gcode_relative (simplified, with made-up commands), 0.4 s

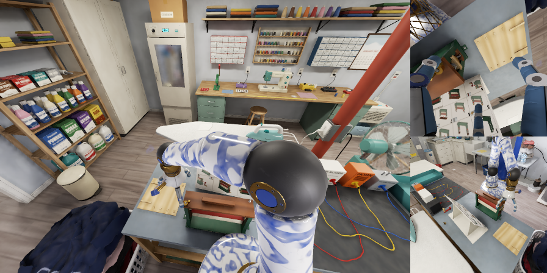R 335 334 1063, 12 7 -99, 86 49 14, 139, tips 0 -81 145, 66 38 147, -66 38 147. Base. Camera 24 163 1625, 77 11 -63, 14 -99 0

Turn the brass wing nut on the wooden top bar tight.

G91 G1 X22.7 Y-22.8 Z-0.6 A0.0 B0.0 C0.0 S135.8
M100 (thumb) 0.0 3.7 0.8
M100 (base) -0.2 0.1 0.1
